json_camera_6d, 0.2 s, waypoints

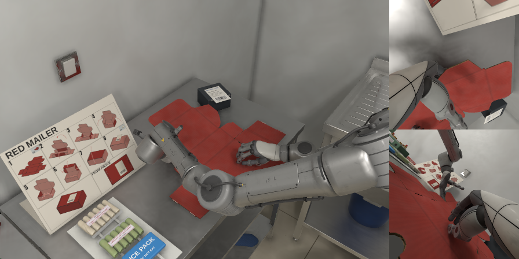R 186 123 1382, -61 41 68, -76 -55 -35, 6, tips 18 43 132, 25 66 136, 7 66 136, -11 67 131. L -70 38 1377, 51 -50 70, 16 -75 -65, 104, tips 9 10 133, 25 -113 135, 7 -113 135, -11 -114 131. Base. Camera 1001, 1 -77 -64
{"right": {"position": [0.186, 0.123, 1.382], "rotation": [-0.229, 0.731, -0.643, -0.760, -0.547, -0.352], "gripper": 0.006, "thumb": [0.018, 0.043, 0.132], "index": [0.025, 0.066, 0.136], "middle": [0.007, 0.066, 0.136], "ring": [-0.011, 0.067, 0.131]}, "left": {"position": [-0.070, 0.038, 1.377], "rotation": [-0.844, -0.441, 0.303, 0.158, -0.746, -0.647], "gripper": 0.104, "thumb": [0.009, 0.010, 0.133], "index": [0.025, -0.113, 0.135], "middle": [0.007, -0.113, 0.135], "ring": [-0.011, -0.114, 0.131]}, "base": [0.000, 0.000, 0.000]}

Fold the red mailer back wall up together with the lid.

{"right": {"position": [0.185, 0.127, 1.385], "rotation": [-0.227, 0.732, -0.643, -0.762, -0.544, -0.351], "gripper": 0.020, "thumb": [0.015, 0.029, 0.136], "index": [0.025, 0.066, 0.136], "middle": [0.007, 0.066, 0.136], "ring": [-0.011, 0.067, 0.131]}, "left": {"position": [-0.071, 0.037, 1.377], "rotation": [-0.845, -0.441, 0.303, 0.159, -0.748, -0.645], "gripper": 0.104, "thumb": [0.009, 0.010, 0.133], "index": [0.025, -0.112, 0.135], "middle": [0.007, -0.113, 0.135], "ring": [-0.011, -0.113, 0.131]}, "base": [0.001, -0.001, 0.001]}
